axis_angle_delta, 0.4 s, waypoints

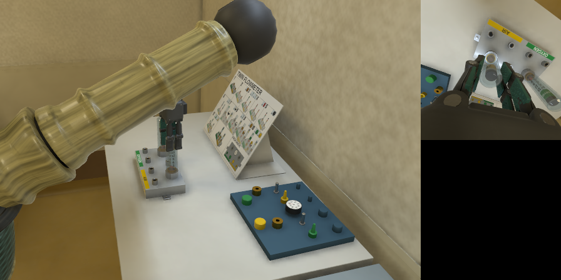R 709 -40 165, 0 0 -100, 43 90 0, 36. Base. Camera -102 -822 743, 71 54 -45, 62 -78 3

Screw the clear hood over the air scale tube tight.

position: 0.0 -0.1 0.0; rotation: 0.00 0.00 -1.00 49.4; gripper: 2.9
base: 0.0 0.0 0.0
